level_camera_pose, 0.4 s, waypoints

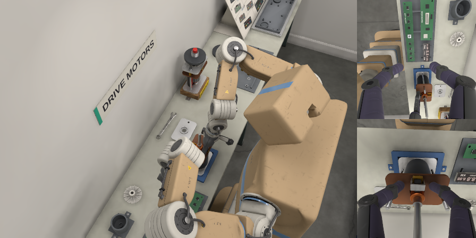R 72 1232 681, -13 99 7, -45 0 -89, 43, tips 0 -30 145, 0 30 147. L -47 1072 436, 0 100 0, -90 0 44, 46, tips 0 31 146, 0 -31 146. Base. Camera 1388, -3 83 56, 100 4 0
R518808420487599507455500411043t500500500i500500500 L488768359500600500410500544046t500500500i500500500 B500500500

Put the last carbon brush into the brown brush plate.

R520803424487599506458500409043
